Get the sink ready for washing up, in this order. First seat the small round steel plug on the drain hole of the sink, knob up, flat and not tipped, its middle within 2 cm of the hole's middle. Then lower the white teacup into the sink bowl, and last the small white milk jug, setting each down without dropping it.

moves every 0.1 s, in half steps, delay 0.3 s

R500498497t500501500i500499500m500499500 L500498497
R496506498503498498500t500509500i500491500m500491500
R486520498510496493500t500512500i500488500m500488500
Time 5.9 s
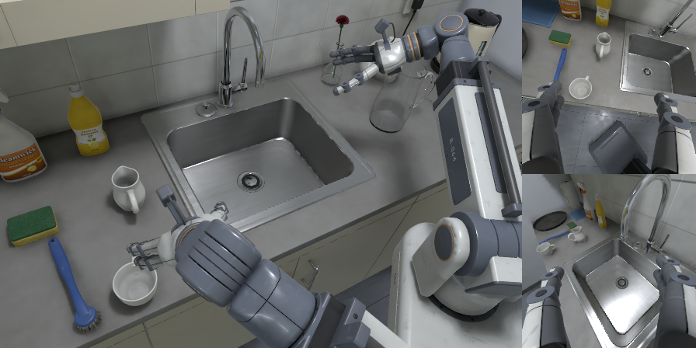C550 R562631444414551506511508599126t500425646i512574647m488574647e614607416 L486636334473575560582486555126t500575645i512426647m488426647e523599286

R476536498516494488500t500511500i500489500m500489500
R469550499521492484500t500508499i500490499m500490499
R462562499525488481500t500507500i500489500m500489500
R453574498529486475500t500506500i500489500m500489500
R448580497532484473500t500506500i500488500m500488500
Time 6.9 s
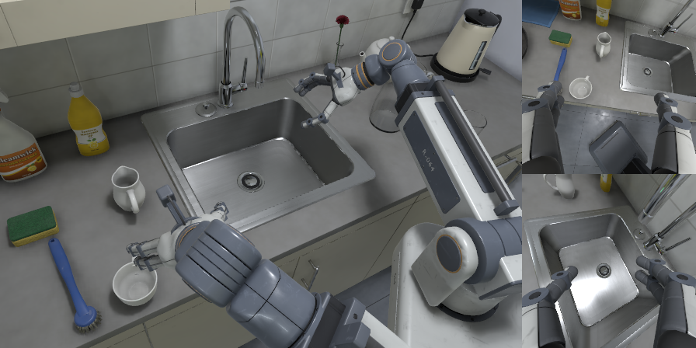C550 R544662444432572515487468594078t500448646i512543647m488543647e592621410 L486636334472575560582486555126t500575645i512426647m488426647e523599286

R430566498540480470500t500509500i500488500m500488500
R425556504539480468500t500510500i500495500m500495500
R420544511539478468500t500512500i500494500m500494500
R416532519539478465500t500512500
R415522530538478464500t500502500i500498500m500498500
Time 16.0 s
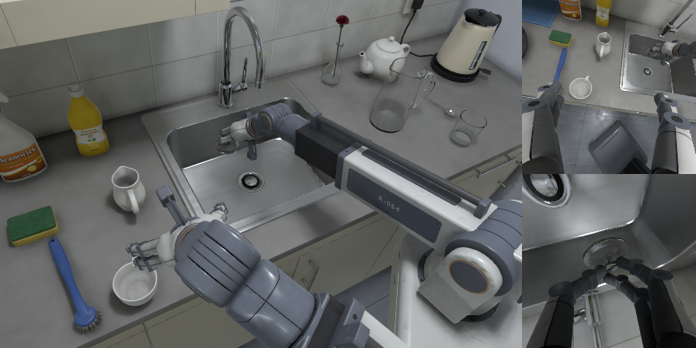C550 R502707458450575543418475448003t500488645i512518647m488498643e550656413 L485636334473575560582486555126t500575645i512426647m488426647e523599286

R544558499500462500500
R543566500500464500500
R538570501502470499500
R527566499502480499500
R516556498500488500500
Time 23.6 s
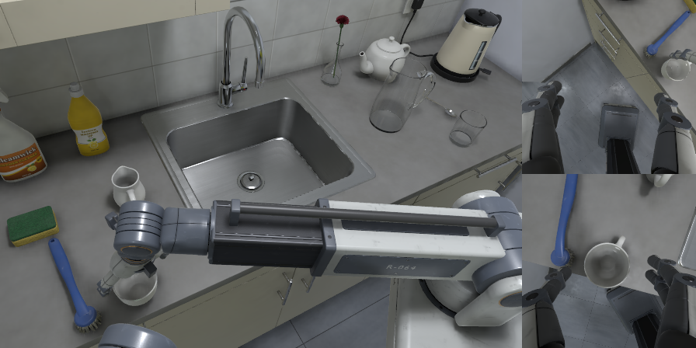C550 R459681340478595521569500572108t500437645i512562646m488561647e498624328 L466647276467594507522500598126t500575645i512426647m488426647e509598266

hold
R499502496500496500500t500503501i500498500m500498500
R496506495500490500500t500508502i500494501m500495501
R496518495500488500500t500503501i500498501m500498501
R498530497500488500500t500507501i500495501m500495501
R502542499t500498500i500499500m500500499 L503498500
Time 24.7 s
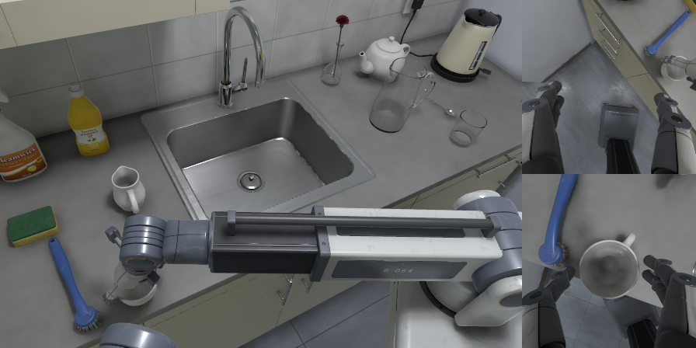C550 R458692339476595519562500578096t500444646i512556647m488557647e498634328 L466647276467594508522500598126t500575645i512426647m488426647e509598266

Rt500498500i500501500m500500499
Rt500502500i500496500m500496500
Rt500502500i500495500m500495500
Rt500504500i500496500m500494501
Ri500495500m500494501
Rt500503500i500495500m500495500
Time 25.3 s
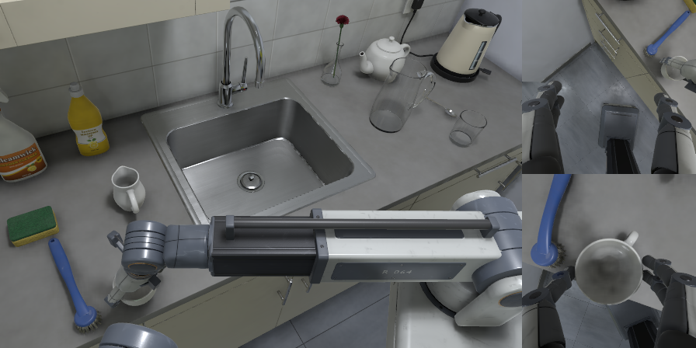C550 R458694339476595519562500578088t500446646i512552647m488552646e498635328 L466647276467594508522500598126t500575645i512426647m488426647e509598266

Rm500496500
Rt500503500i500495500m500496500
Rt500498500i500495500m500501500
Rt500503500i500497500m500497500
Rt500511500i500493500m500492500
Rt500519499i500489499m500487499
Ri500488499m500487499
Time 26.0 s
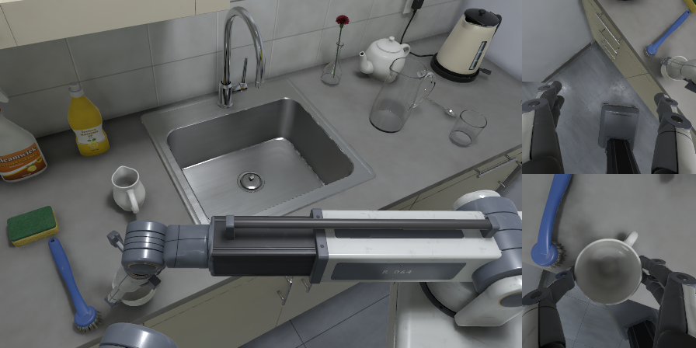C550 R458694339476595519562500578079t500450646i512546647m488545647e498635328 L466647276467594508522500598126t500575645i512426647m488426647e509598266

Rt500518499i500485499m500485499
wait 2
R504486502
R506472508
R517464522
R531462537500504500500
R544466557500506500500
R553474570500506500500
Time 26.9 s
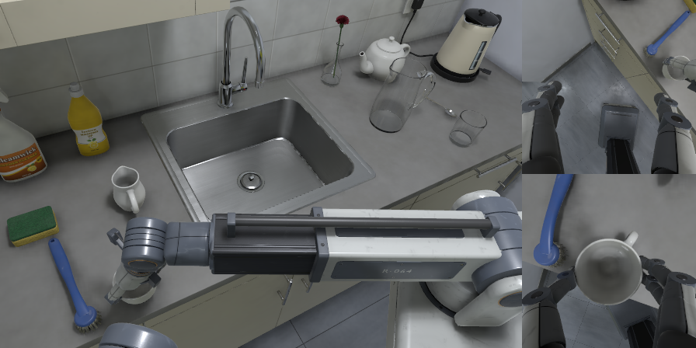C550 R459691340476595519562500578076t500451646i512545647m488545647e500632330 L466647276467594508522500598126t500575645i512426647m488426647e509598266

R561482580500508500500
R563484583500508500500
R564488584500508500500
R564492584502508499500
R564494584502508499500
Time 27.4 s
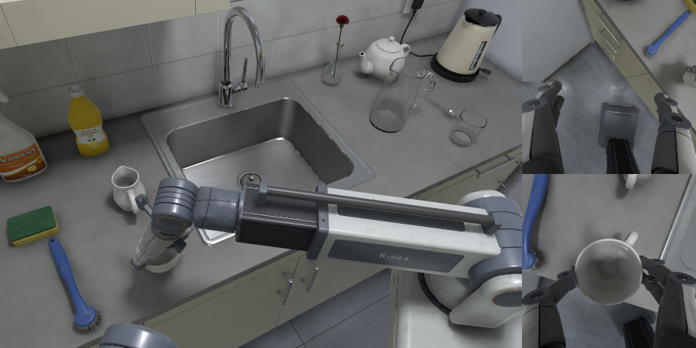C550 R472684358477595520567500574076t500451646i512545647m488545647e513627345 L466647276467594508522500598126t500575645i512426647m488426647e509598266

R564496584500508500500
R566500583501508502500
R567506582503508500500
R569510581502508499500
R569514578500508500500
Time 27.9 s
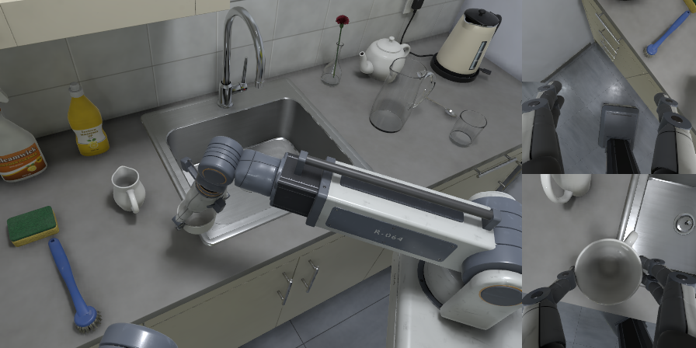C550 R489683381478595522572501570076t500451646i512545647m488545647e529627362 L466647276467594508522500598126t500575645i512426647m488426647e509598266

R571520577500510500500
R570524575502510499500
R567528575502510499500
R566532573500508500500
R566538570500508500500
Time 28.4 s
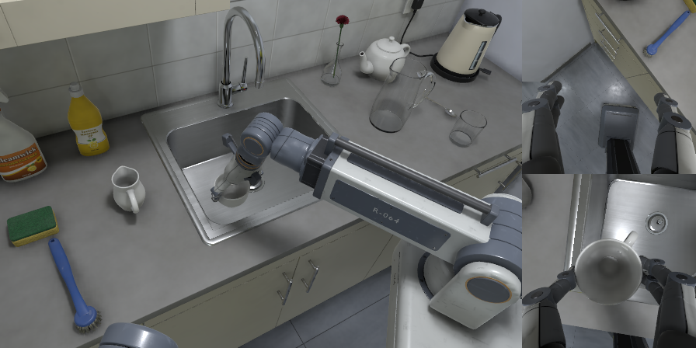C550 R508688403480595523577501563076t500451646i512545647m488545647e544631377 L466647276467594508522500598126t500575645i512426647m488426647e509598266

R565542572502510499500
R563544570502510499500
R562548568502510499500
R560552565502510499500
R557554565500510500500
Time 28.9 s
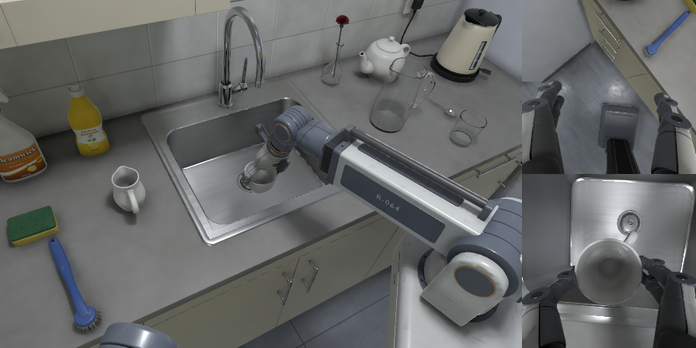C550 R526699424482595525582500557076t500451646i512545647m488545647e556640392 L466647276467594508522500598126t500575645i512426647m488426647e509598266

R555556566501510502500
R554558564503508500500
R548562556502508499500
R539564548500508500500
R528560534
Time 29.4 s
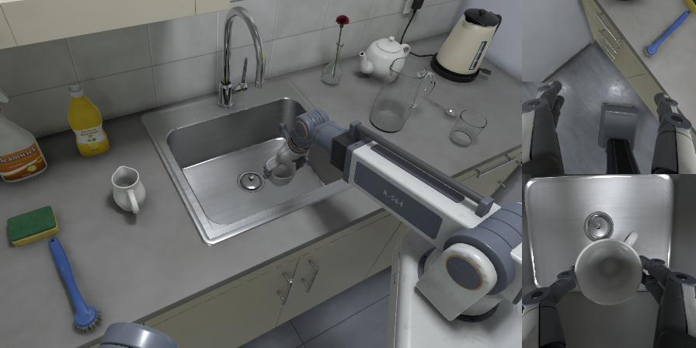C550 R542715442484595527587501549076t500451646i512545647m488545647e566653406 L466647276467594508522500598126t500575645i512426647m488426647e509598266

R519552521502502499500
R512538509502502499500
R504526502
R502512499
hold
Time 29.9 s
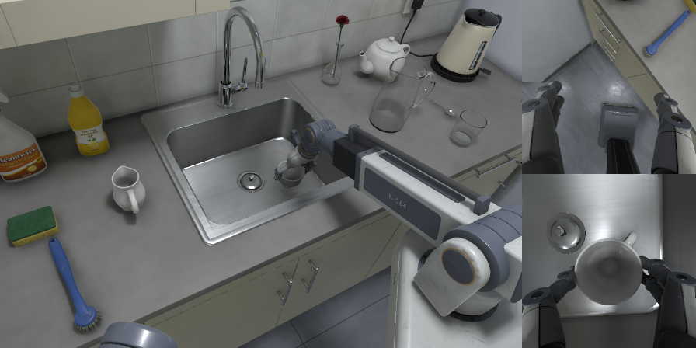C550 R551732453486595528589500545076t500451646i512545647m488545647e570666414 L466647276467594507522500598126t500575645i512426647m488426647e509598266

hold
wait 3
R499496498
hold
hold
R500496497
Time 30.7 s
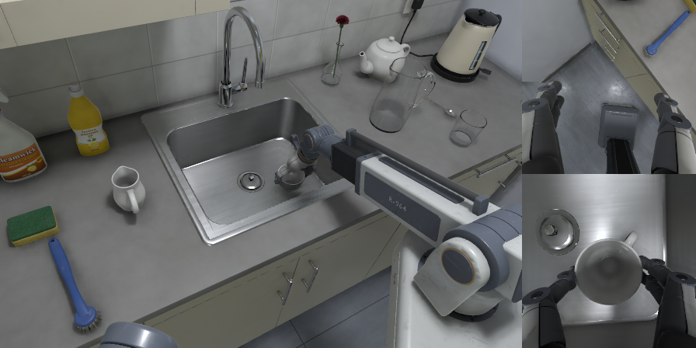C550 R551735453486595528589500545076t500451646i512545647m488545647e570668414 L466647276467594507522500598126t500575645i512426647m488426647e509598266

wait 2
R502502499
R502506499
R502508499
R500508500
R500508500
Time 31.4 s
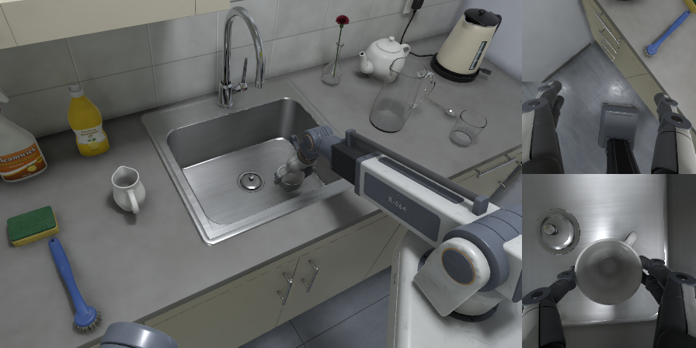C550 R551736452486595528589500545076t500451646i512545647m488545647e570669414 L466647276467594507522500598126t500575645i512426647m488426647e509598266

R502496499
hold
hold
hold
hold
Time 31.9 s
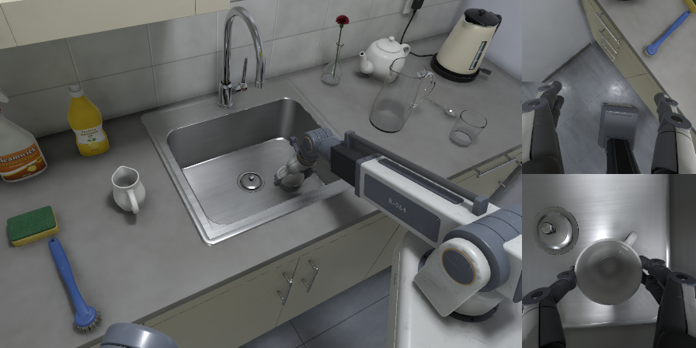C550 R551737452486595528589500545076t500451646i512545647m488544647e570669414 L466647276467594507522500598126t500575645i512426647m488426647e509598266

hold
Rt500516499i500488499m500488499
Rt500506500i500495500m500495500
Rt500499500i500501500m500501500
Rt500498500i500502500m500502500
Rt500497500i500503500m500503500
Rt500497500i500504500m500504500
Rt500492500i500508500m500509500
Rt500494500
Rt500497500
hold
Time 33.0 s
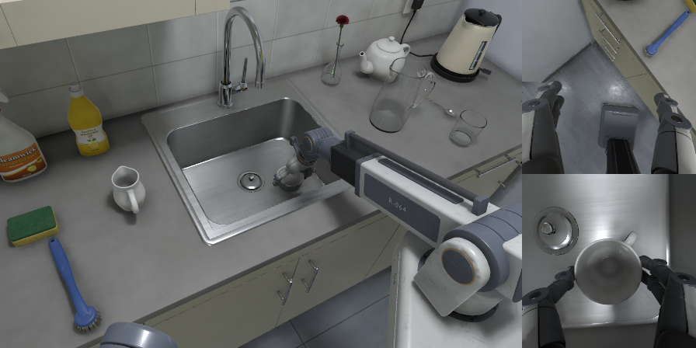C550 R551737452486595528589500545087t500446646i512550647m488550647e570669414 L466647276467594507522500598126t500575645i512426647m488426647e509598266

Rt500501500
hold
Rt500498500i500503500m500502500
R500484497m500503500
R501468494
R500446490
R498430487
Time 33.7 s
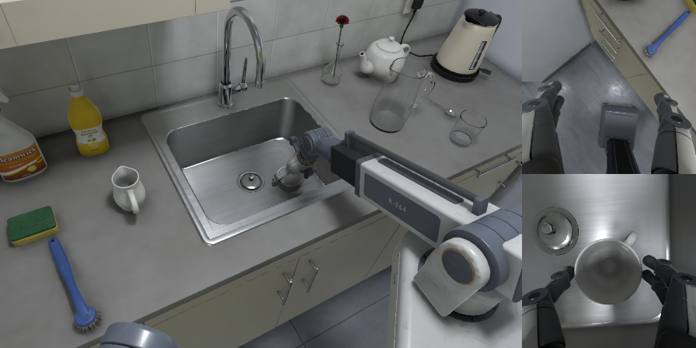C550 R551736452486595528589500545098t500442646i512557647m488557647e570668414 L466647276467594507522500598126t500575645i512426647m488426647e509598266

R481420479500498500500
R461418469500494500500t500504500i500498500m500499500
R442424464501494502500t500506500i500496500m500491500
R431432462501492502500i500496500
R424438460501492502500i500495500m500496500
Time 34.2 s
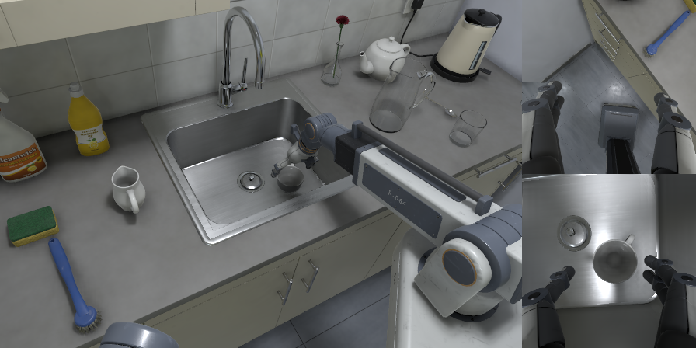C550 R546718447485595528588500547099t500442646i512557647m488558647e568654409 L466647276467594507522500598126t500575645i512426647m488426647e509598266

R421440459500492503500i500495500m500497500
R420444458500492503500i500495500
R420446458501490502500t500502500i500497500
R419448459501490502500t500499500i500499500m500500499
R419450459500492503500t500505500i500496500m500496500
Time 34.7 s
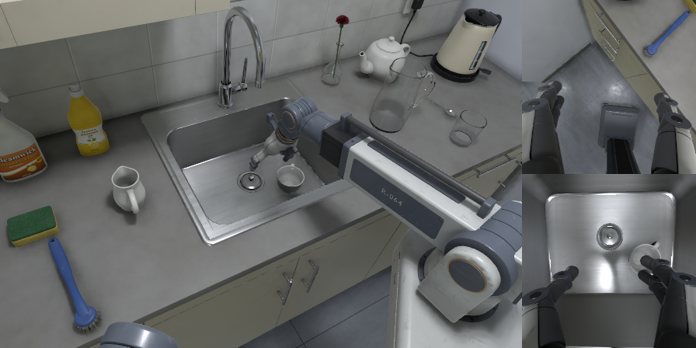C550 R525701437482595527585501553086t500447646i512551647m488550647e553641401 L466647276467594507522500598126t500575645i512426647m488426647e509598266

R417450460500492503500t500501500i500499500m500500499
R416450459501490502500t500506500i500496500m500496500
R416452459501490502500t500500499i500501500m500501500
R416454459500492503500
R414456457500492503500t500498500
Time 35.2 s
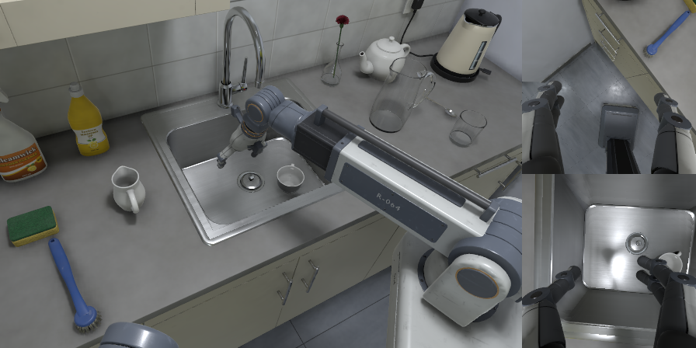C550 R502687425479594527580501560080t500450646i512548647m488548646e535630393 L466647276467594507522500598126t500575645i512426647m488426647e509598266

R414458457501490502500
R413458458501490502500m500501500
R413460458501492502500
R412462457502492503500
R410466458502490503500
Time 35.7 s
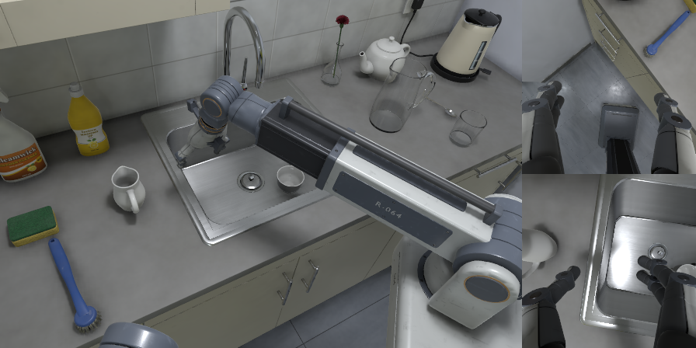C550 R478676414476594525575501566082t500450646i512548647m488548647e515621386 L466647276467594507522500598126t500575645i512426647m488426647e509598266

R410472458501490502500
R413478458503492500500
R425488464503494500500
R440500470501494502500
R463510481
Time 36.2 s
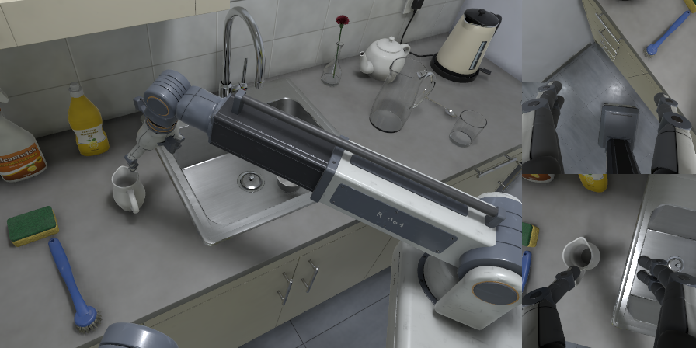C550 R453668403473593525569500572082t500449646i512548647m488549647e493615378 L466647276467594507522500598126t500575645i512426647m488426647e509598266

R483516491500498500500
R495512496
R499506498
R502502499
hold
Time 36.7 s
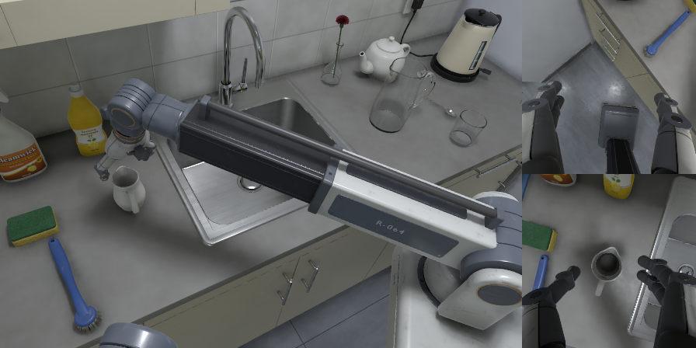C550 R443671398473593525567500574082t500449646i512548647m488549647e484617375 L466647276467594507522500598126t500575645i512426647m488426647e509598266

hold
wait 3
R504496502
hold
hold
hold
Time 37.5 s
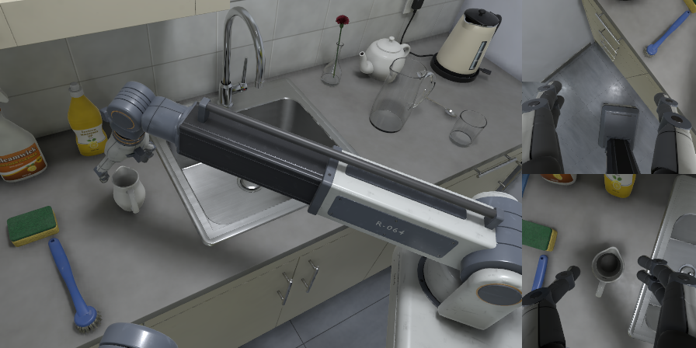C550 R443671398472593525567500574082t500449646i512548647m488549647e484618375 L466647276467594507522500598126t500575645i512426647m488426647e509598266

R498512497t500502500i500499500m500499500
R496530495t500506500i500496500m500496500
R498542497t500503500i500498500m500497500
R502546499t500504500i500497500m500497500
R502542499t500501500i500497500m500497500
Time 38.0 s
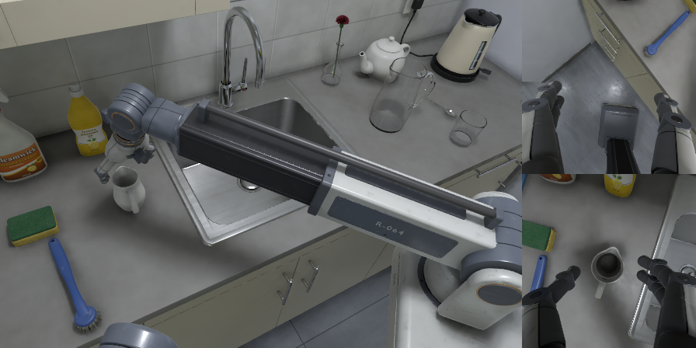C550 R443675398473593525567500574079t500451646i512548647m488548647e484621375 L466647276467594507522500598126t500575645i512426647m488426647e509598266

R502530499t500502500i500496500m500496500
R502514499t500502500
Rt500503500i500497500m500497500
Rt500511499i500491499m500491499
Rt500505500i500495500m500495500
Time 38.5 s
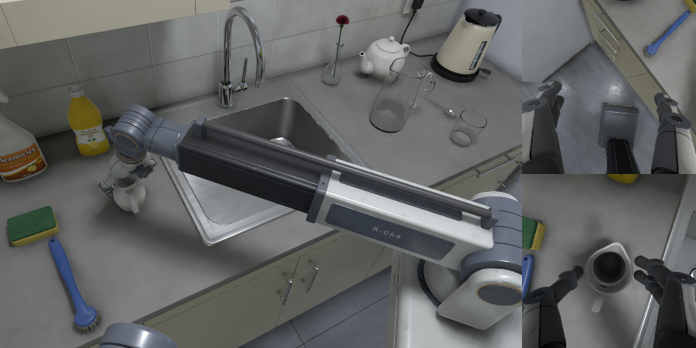C550 R442685398473593525567500574071t500455646i512543647m488543647e483629375 L466647276467594507522500598126t500575645i512426647m488426647e509598266

Rt500505500i500495500m500495500
Rt500505500i500495500m500495500
Rt500505500i500495500m500495500
Rt500499500i500500501m500495500
Rt500504499i500497500m500497500
Rt500513498i500491499m500492499
Rt500521495i500485497m500487497
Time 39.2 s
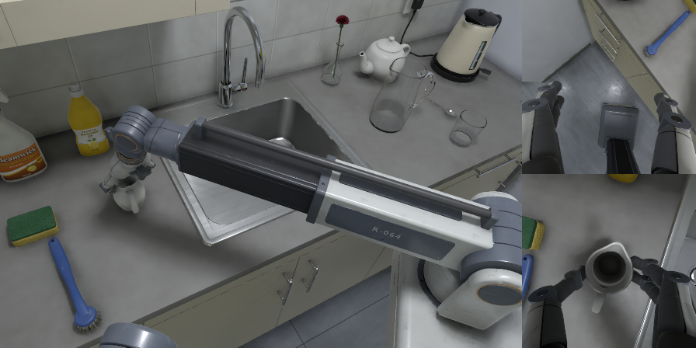C550 R442684398472593525567500574055t500463645i512536647m488534647e483629375 L466647276467594507522500598126t500575645i512426647m488426647e509598266

Rt500521495i500485497m500485497
Rt500521495i500483497m500484497
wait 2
R506484501
R510472503
R520460510
R533454517
R555458529
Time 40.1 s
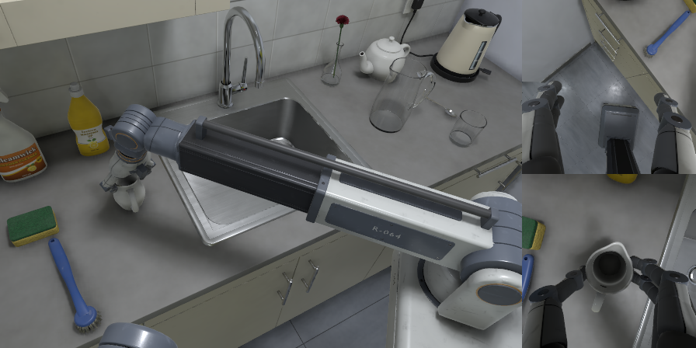C550 R443682398472593525567500574052t500465645i512535647m488534646e484627375 L466647276467594507522500598126t500575645i512426647m488426647e509598266

R575468539
R586478547
R590482549
R590488549
R592498548
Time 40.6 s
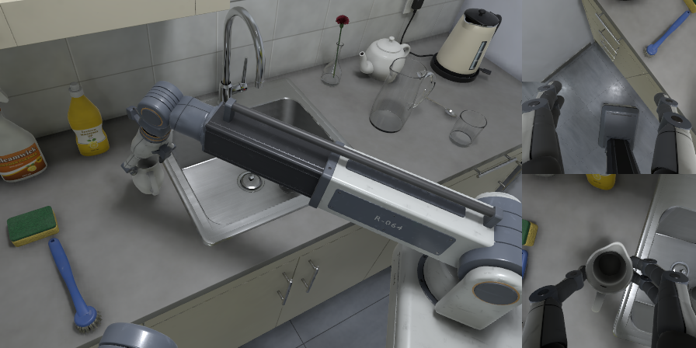C550 R459674407472593525567500574052t500465645i512535647m488534646e499620382 L466647276467594507522500598126t500575645i512426647m488426647e509598266

R590510549
R588522549
R577544542500502500500
R565564533
R551580527
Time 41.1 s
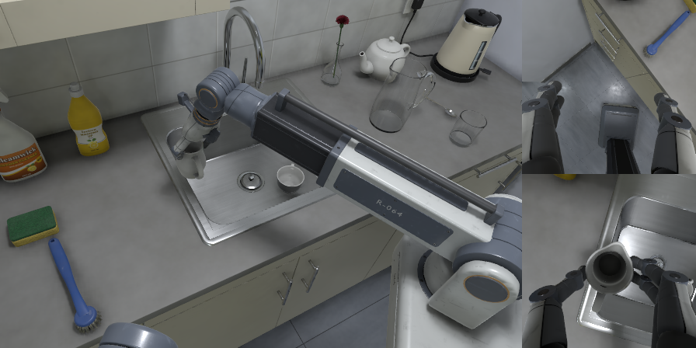C550 R483676421472593525567500574052t500465645i512535647m488534646e521622392 L466647276467594507522500598126t500575645i512426647m488426647e509598266

R537588519
R530594513500502500500
R526594511
R520590510
R515584506
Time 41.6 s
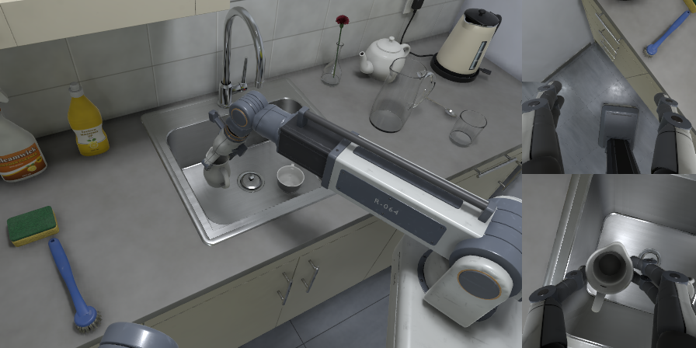C550 R496699428472593525568500573052t500465645i512535647m488534646e532640397 L466647276467594507522500598126t500575645i512426647m488426647e509598266

R510572503
R506556501
R504538499
R504524499
R502510499
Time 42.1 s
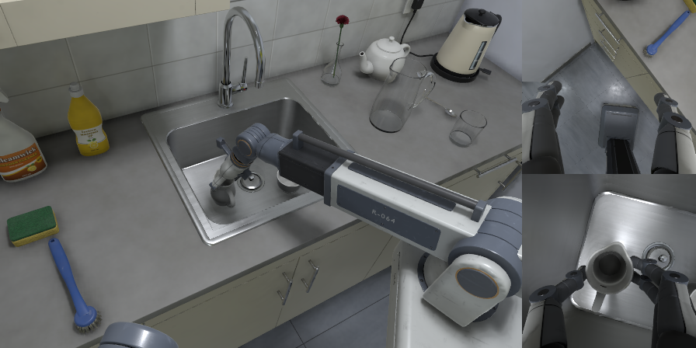C550 R499721430472593525568500573052t500465645i512535647m488534646e535658398 L466647276467594507522500598126t500575645i512426647m488426647e509598266

hold
R502496499
hold
R502496499
R502500499
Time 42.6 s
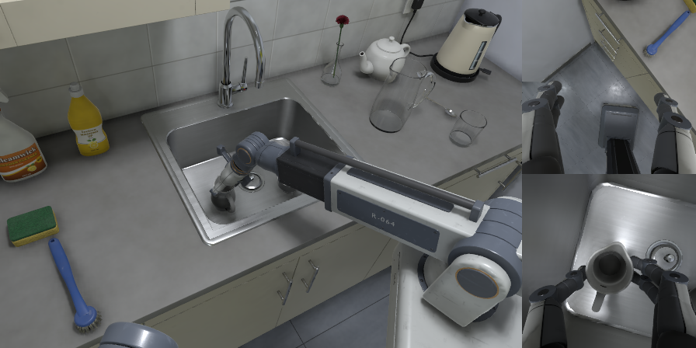C550 R499725430473593525568500573052t500465645i512535647m488534646e535662398 L466647276467594507522500598126t500575645i512426647m488426647e509598266

R502504499
R502508499
R502508499
R502506499
R502496499
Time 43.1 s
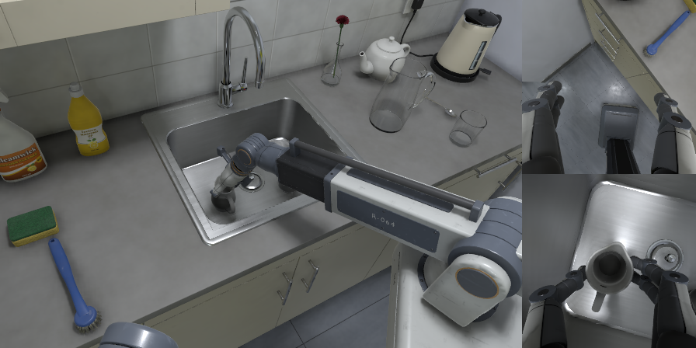C550 R499727430473593525568500573052t500465645i512535647m488534646e535663398 L466647276467594507522500598126t500575645i512426647m488426647e509598266

hold
hold
hold
hold
hold
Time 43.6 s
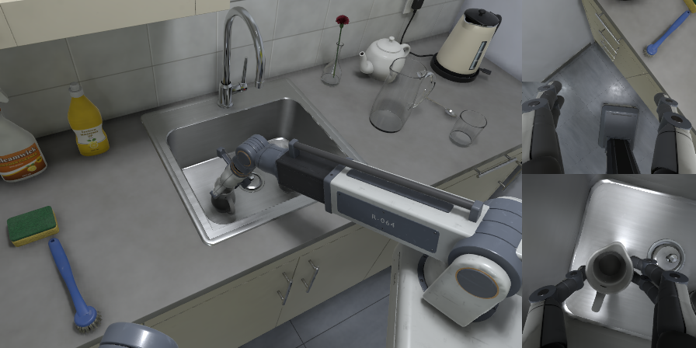C550 R499727430473593525568500573053t500464645i512535647m488534646e534663398 L466647276467594507522500598126t500575645i512426647m488426647e509598266

Rt500519496i500485497m500485497
Rt500509499i500493499m500493499
Rt500499500i500501500m500501500
Rt500498500i500502500m500502500
R502498499t500498500i500503500m500503500
Rt500497500i500504500m500504500
Rt500495500i500505500m500506500
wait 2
Rt500499500
Rt500499500i500502500m500502500
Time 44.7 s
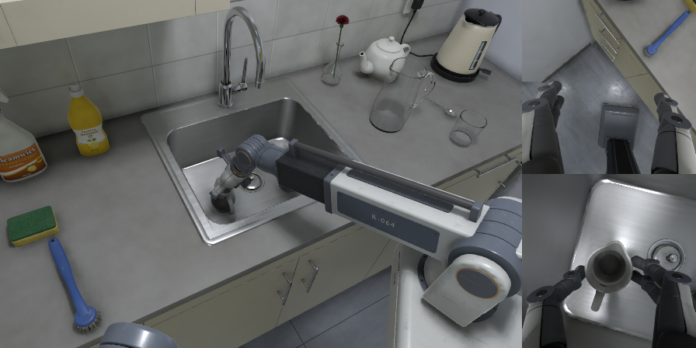C550 R499727430473593525568500573063t500459646i512540647m488539647e535663398 L466647276467594507522500598126t500575645i512426647m488426647e509598266

R503486498t500498500i500503500m500503500
R505470496
R508450494t500498500
R510432490
R515418486
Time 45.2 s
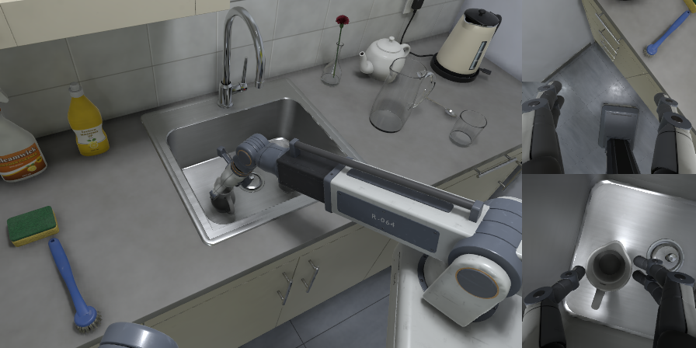C550 R499725429473593525568500573070t500456646i512543647m488543647e535661398 L466647276467594507522500598126t500575645i512426647m488426647e509598266

R519408483
R524404479
R529408475
R529422475
R526438478
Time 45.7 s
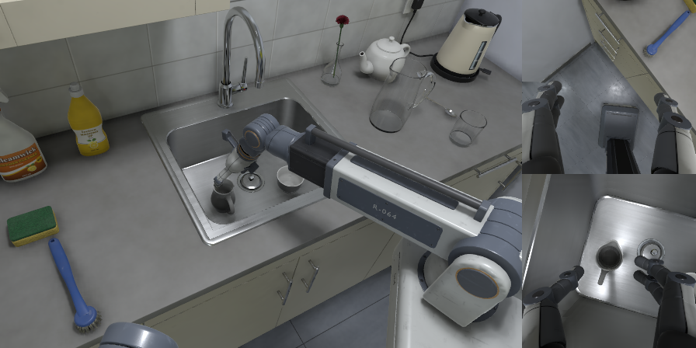C550 R504703425472593525568500573072t500455646i512544647m488544647e540643393 L466647276467594507522500598126t500575645i512426647m488426647e509598266

R522454483
R516468488
R508482494
R503492498
hold
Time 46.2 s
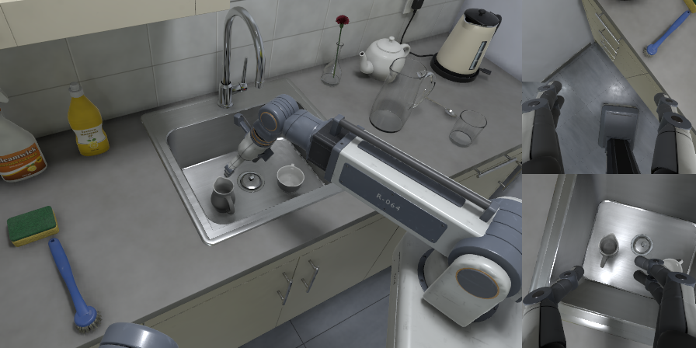C550 R510688420472593525568500573072t500455646i512544647m488544647e546631388 L466647276467594507522500598126t500575645i512426647m488426647e509598266

R502498499
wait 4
R499498498
hold
R502498499
hold
hold
hold
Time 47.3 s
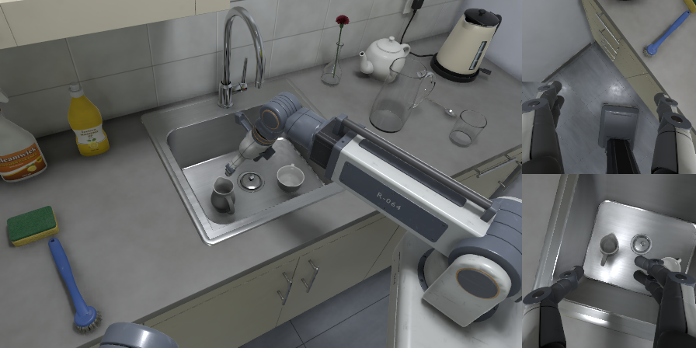C550 R510687420473593525568500573072t500455646i512544647m488544647e546631388 L466647276467594507522500598126t500575645i512426647m488426647e509598266

hold
hold
hold
hold
hold
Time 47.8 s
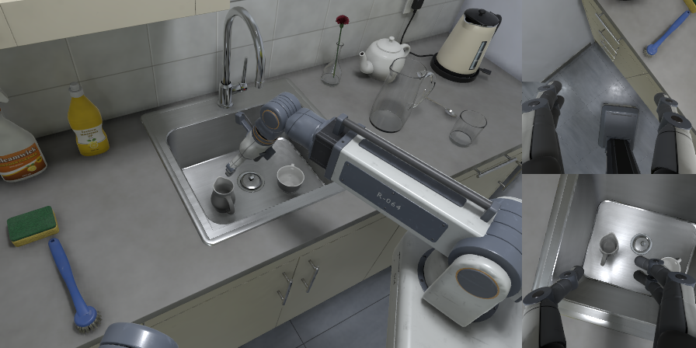C550 R510687420473593525568500573072t500455646i512544647m488544647e546631388 L466647276467594507522500598126t500575645i512426647m488426647e509598266

hold
